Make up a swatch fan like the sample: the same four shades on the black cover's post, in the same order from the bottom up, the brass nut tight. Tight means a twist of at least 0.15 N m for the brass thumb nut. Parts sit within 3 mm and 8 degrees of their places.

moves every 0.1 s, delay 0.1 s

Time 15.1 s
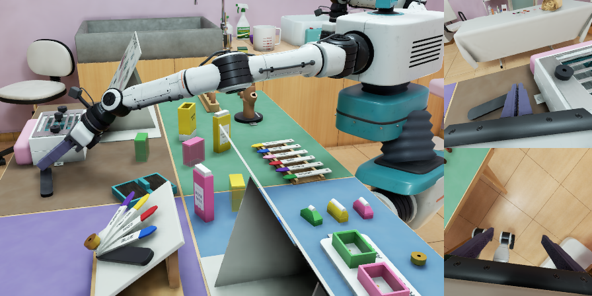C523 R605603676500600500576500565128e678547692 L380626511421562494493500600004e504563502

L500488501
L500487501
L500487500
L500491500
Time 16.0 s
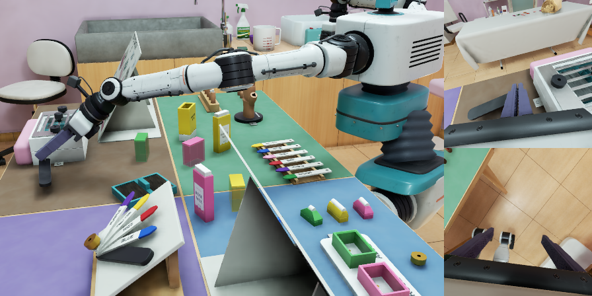C523 R605603676500600500576500565128e678547692 L380619511421562495493500600004e505562500

L502493500
L506484500
L509476501
L510470501
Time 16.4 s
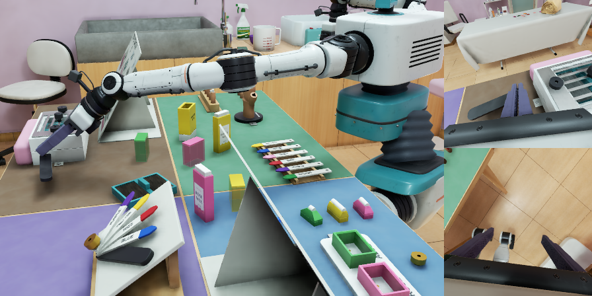C523 R605603676500600500576500565128e678547692 L382614511421562494493500600004e507561498

L512468502
L515469504500502500500
L520472507500504500500
L529478514500508500500
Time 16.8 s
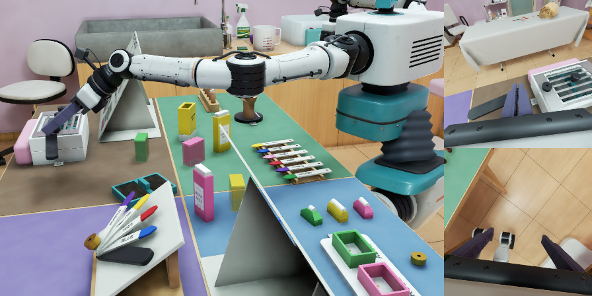C523 R605603676500600500576500565128e678547692 L388600513421561496495500600004e511562491

L538484522500512500500e523518477
L544488526500515500500
L546490530500516499500
L548491530500517499500
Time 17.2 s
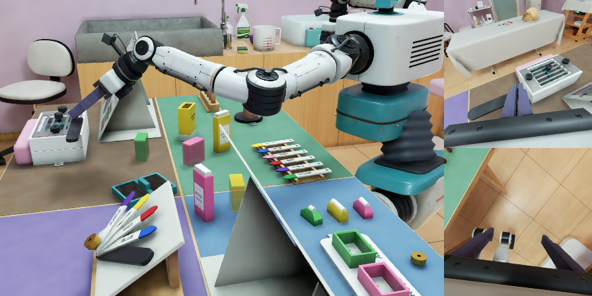C523 R605603676500600500576500565128e678547692 L405593522421561510513500599004e521569481

L548491530500517499500
L549491529500517499500e521515488
L549491530500517499500e518514491
L549490530501517499500e517511492
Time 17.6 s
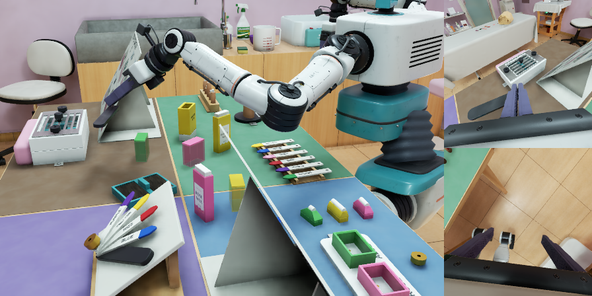C523 R605603676500600500576500565128e678547692 L426589534426561528536501593004e531575474

L549491530500517499500e515510494
L548491530500517499500e513509495
L547491531500517499500e510507496
L543493532500517499500e505505498
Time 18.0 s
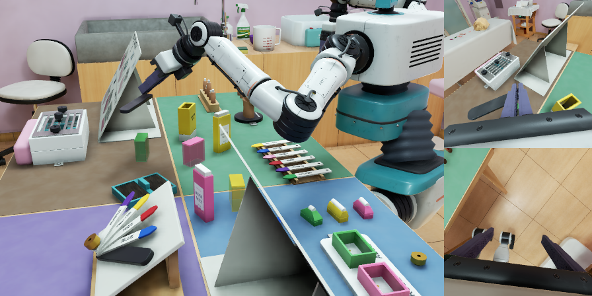C523 R605603676500600500576500565128e678547692 L447584546435561545557501582004e538579471

L538494534500518499500e499503501
L536496538500520499500e494499503
L537496543501522499500e491497504
L538496545501523500500e488495506
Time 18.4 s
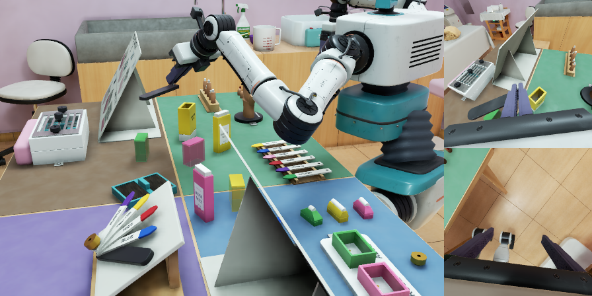C523 R605603676500600500576500565128e678547692 L464582562450562561578501563004e538581472

L538495545500524500500e484493507
L539496545500524500500e480490510
L539495544500524499500e478488511
L539495543500524499500e477484512
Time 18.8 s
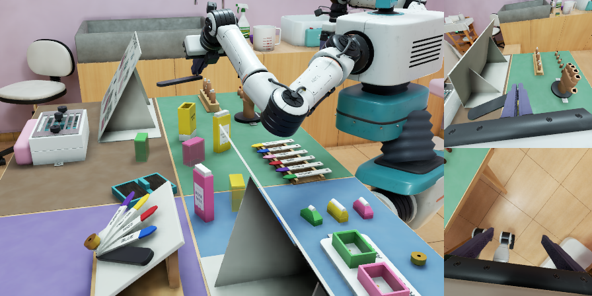C523 R605603676500600500576500565128e678547692 L481580581474562574595501532004e532578475

L539495543501524500500e476481515
L539496543501524500500e474480519
L539495542500523500500
L539495541500523500500
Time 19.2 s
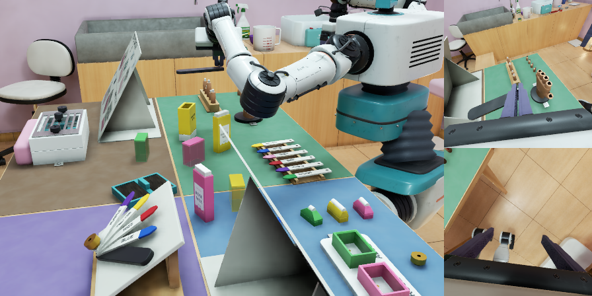C523 R605603676500600500576500565128e678547692 L498578600503562579600500496004e521569482

L539495541500523500500
L538495540501523500500
L537496538501522500500
L532496533501519500500
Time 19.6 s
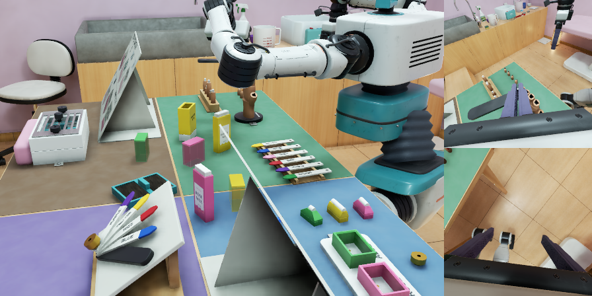C523 R605603676500600500576500565128e678547692 L515576618530562572592500462004e508557496

L525496526501515500500e487480532
L516497516501510500500
L508498508500505500500
hold
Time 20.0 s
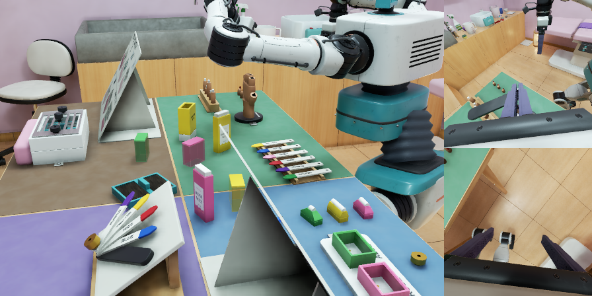C523 R605603676500600500576500565128e678547692 L525575628544562565583500444004e502548510

hold
hold
hold
hold
B494500504
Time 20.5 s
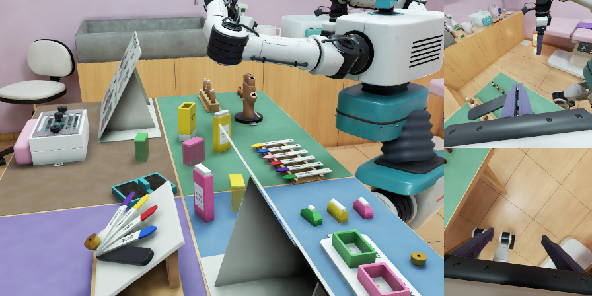C523 R605603676500600500576500565128e678547692 L525575628545562565583500444004e502548511

B483500510
L501499499501500500500 B470500518
B459499525
R500499499 L500499498 B450498530
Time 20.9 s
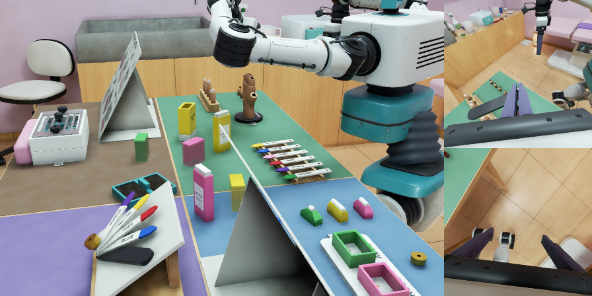C523 R606603671500600500574500567128e679547688 L528575620543562566584499446004e508548502

B443498534
L501499499 B438498537
B436498539
B436498538
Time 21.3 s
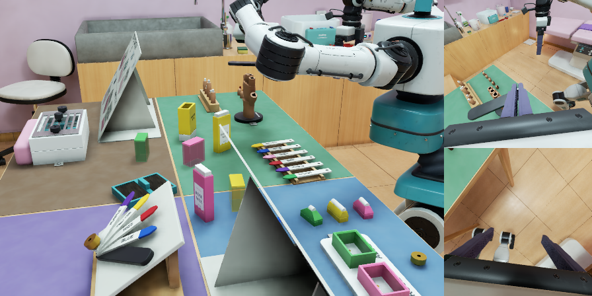C523 R613603650500600500567500574128e683547676 L540575592536561570589500455004e532548473

B439498537
B445498534
B452498529
B461499523
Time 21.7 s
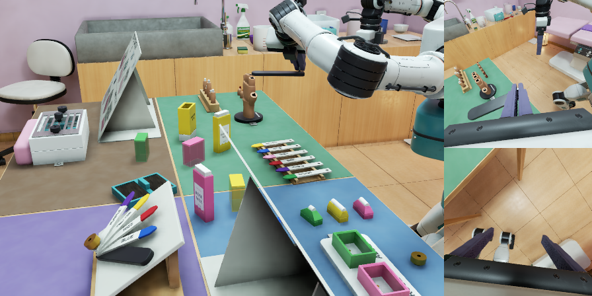C523 R622603629500600500558500582128e689547662 L556575562527561574594500465004e562548443

B472500517
B485500510
R499501501 L499501502 B495500505
L499501502 B501500507
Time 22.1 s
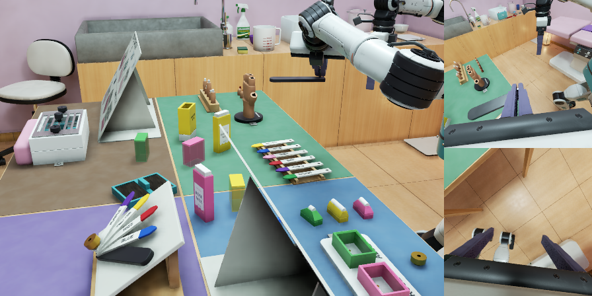C523 R628603619500600500553500585128e692547655 L566574549523561576596500470004e578548430

B502500515
B501500525
B501500535
R500500499 L500500499 B501500543
